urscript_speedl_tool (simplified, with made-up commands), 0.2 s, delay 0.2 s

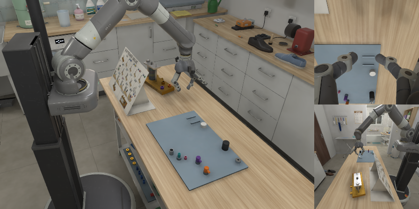R 154 762 1291, 1 100 -3, 93 0 36, 39, tips 0 -32 176, 30 125 157, 0 30 178, -30 125 157. Base. Camera 936, 0 57 82, 100 0 0

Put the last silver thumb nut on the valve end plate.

speedl(in_tool([-0.271, -0.003, 0.062, -0.05, -0.03, -0.56]), a=5)
rq_move(191)
set_thumb([0.000, 0.000, 0.000])
set_index([0.000, 0.000, 0.000])
set_middle([0.000, 0.000, 0.000])
set_ring([0.000, 0.000, 0.000])
set_base([0.000, 0.000, 0.00])
